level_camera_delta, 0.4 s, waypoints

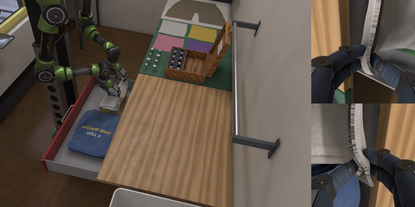R -151 1281 1317, 60 80 0, 80 -60 0, 0, tips 0 -6 147, 12 8 147, -12 7 147. L -118 1281 1483, 58 80 -16, -77 60 22, 1, tips 0 13 146, 12 -5 146, -12 -6 147. Base. Camera 2128, 6 71 70, 100 -9 0

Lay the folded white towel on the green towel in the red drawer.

R442540510500505485500t500529483i500479489m500479489 L451540509494505485499t500471484i500520489m500522489 B500500500
